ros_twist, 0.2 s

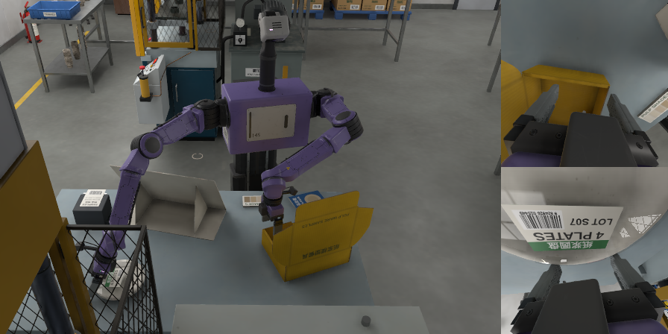R 470 -728 848, -1 -50 -87, 100 -2 0, 94. L 456 -82 960, -1 0 -100, -99 -12 1, 94. Base. Camera 1604 -453 2047, -80 20 -56, 23 97 1

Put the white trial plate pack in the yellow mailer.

right_twist: {linear: {x: 0.003, y: 0.141, z: -0.001}, angular: {x: 0.04, y: 0.00, z: 0.00}}
right_gripper: {position: 0.094}
left_twist: {linear: {x: 0.000, y: 0.000, z: 0.000}, angular: {x: 0.00, y: 0.00, z: 0.00}}
left_gripper: {position: 0.094}
cmd_vel: {linear: {x: 0.000, y: 0.000}, angular: {z: 0.00}}
